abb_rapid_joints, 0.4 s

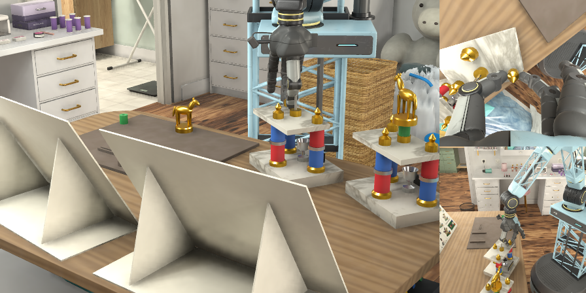R joints -13 26 -18 117 13 39 157, 631 -16 170, 1 0 -100, -98 -18 -1, 22, tips 0 -23 176, 30 99 174, 0 22 178, -30 98 175. Torso joints 505. Camera 2351 1 659, -94 -10 -34, -10 99 -2
MoveAbsJ [-13.2,25.7,-18.0,116.8,12.6,38.8,156.5], vmax, fine, tool0;
g_MoveTo 21.7;
Set_thumb [0.0,-22.7,175.8];
Set_index [30.3,99.5,174.2];
Set_middle [0.0,22.4,178.5];
Set_ring [-30.3,97.6,175.2];
Set_torso [505.4];

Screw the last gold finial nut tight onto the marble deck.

MoveAbsJ [-9.2,25.2,-13.3,116.7,9.5,38.7,139.6], vmax, fine, tool0;
g_MoveTo 26.0;
Set_thumb [0.0,-26.6,175.8];
Set_index [30.3,101.0,173.6];
Set_middle [0.0,24.1,177.9];
Set_ring [-30.3,98.0,175.1];
